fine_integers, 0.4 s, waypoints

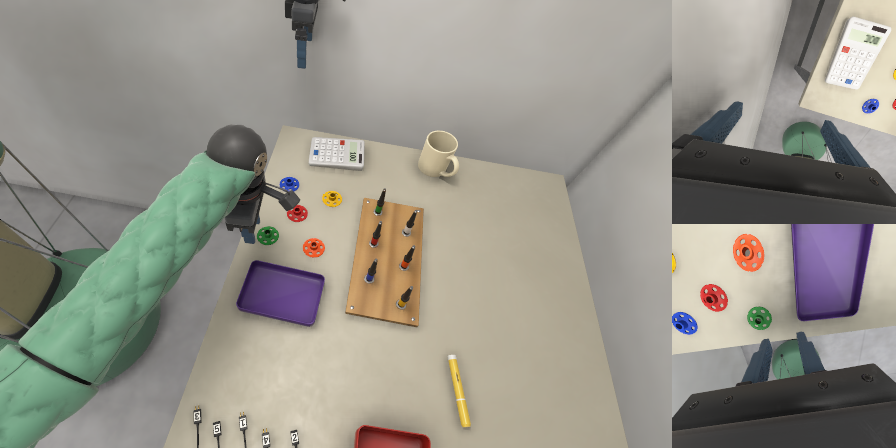R 769 -42 102, 0 0 -100, 0 -100 0, 36. L 812 436 200, 0 0 -100, 0 -100 0, 110. Camera 919 -429 728, 2 56 -83, 99 8 8
76916,-4227,10158,-31410,31,48,3564,81171,43616,19998,-31389,15,42,11000

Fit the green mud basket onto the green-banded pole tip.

78628,683,4659,-31385,38,-39,3564,81145,43661,19994,-31402,17,24,11000
